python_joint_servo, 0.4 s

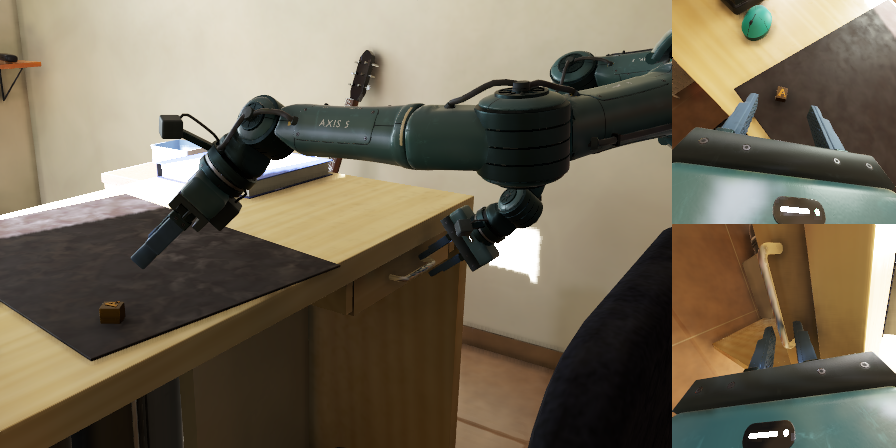R joints 83 4 -132 90 -160 61 38, 525 7 34, 76 10 -64, 64 -1 77, 26. L joints 74 68 -77 70 53 -52 -132, 601 609 223, 59 40 -70, 57 -82 1, 70. Torso joints 303. Camera -61 1156 510, 55 -78 -30, -82 -58 0
right.servo_j([1.456, 0.067, -2.305, 1.577, -2.790, 1.073, 0.667])
right.gripper.move(0.026)
left.servo_j([1.297, 1.192, -1.341, 1.217, 0.932, -0.903, -2.305])
left.gripper.move(0.070)
torso.move(0.303)

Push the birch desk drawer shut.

right.servo_j([1.572, 0.145, -2.272, 1.894, -2.764, 1.261, 0.703])
right.gripper.move(0.044)
left.servo_j([1.296, 1.191, -1.341, 1.216, 0.932, -0.901, -2.304])
torso.move(0.304)
